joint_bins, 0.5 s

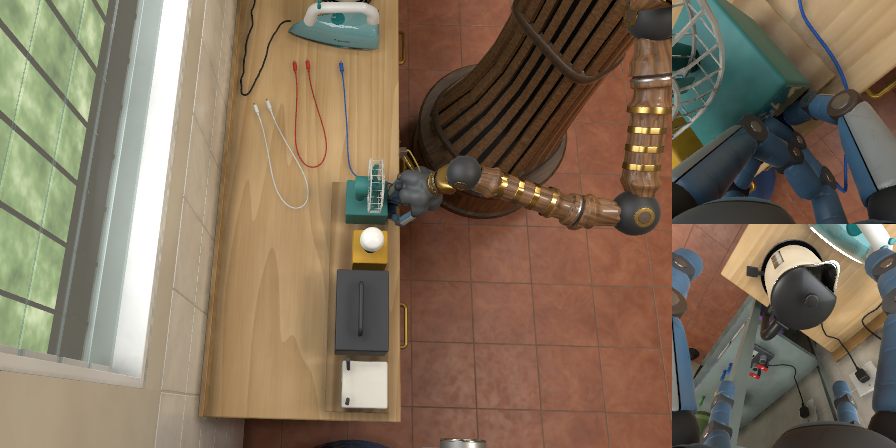R joints -18 104 73 139 -109 -93 -81, 333 -509 345, 5 0 -100, 75 -66 4, 195, tips 0 -110 179, 109 0 179, 0 109 179, -109 0 179. L joints 63 59 -97 115 52 -66 104, 696 172 43, 42 -33 -85, -62 -78 0, 12, tips 0 13 169, -26 0 111, 0 -18 165, 16 0 142. Torso joints 331. Base. Camera 1139 536 1560, -18 -25 -95, -83 56 1

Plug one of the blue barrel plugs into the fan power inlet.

128 128 128 128 128 128 128 255 128 128 128 128 128 128 128 128 128 128 128 128 128 128 128 128 128 128 128 0 128 127 127 128 128 128 128 132 130 128 128 128 128 128 128 128
